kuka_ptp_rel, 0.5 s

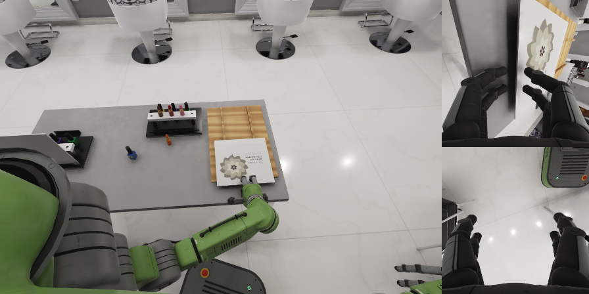R joints 60 -24 69 63 128 138 -23, 269 -527 149, 0 0 -100, -1 100 0, 126, tips 18 -74 147, 18 74 147, -18 74 147, -18 -74 147. L joints -48 -10 17 81 111 88 51, 463 15 32, 65 25 -71, 67 25 70, 28, tips 18 22 147, 18 -22 146, -18 -22 147, -18 22 147. Torso joints 802. Base. Head 16 56. Camera 100 18 837, 53 16 -83, 28 -96 0

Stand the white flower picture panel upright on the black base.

L: PTP_REL {A1 1.36, A2 0.00, A3 -0.18, A4 0.00, A5 0.56, A6 -1.92, A7 -0.43}
L: GRIP(28.2)
